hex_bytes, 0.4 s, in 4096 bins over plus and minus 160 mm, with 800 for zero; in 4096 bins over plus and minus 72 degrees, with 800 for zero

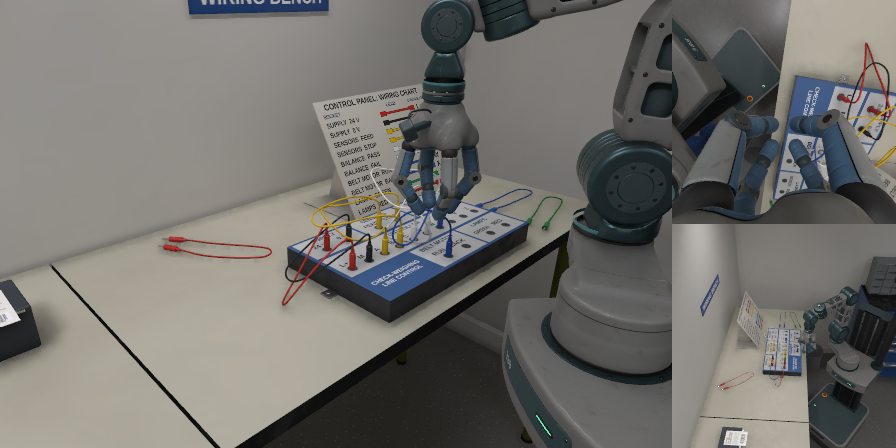R 154 296 745, 0 100 0, -14 0 99, 27, tips 0 -23 157, 24 0 157, 0 23 157, -23 0 157. Base. Camera 1317, 0 41 91, 100 0 0

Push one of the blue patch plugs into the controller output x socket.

7F28098088017FE80DD548008008008008008008008008008008008004B785969E
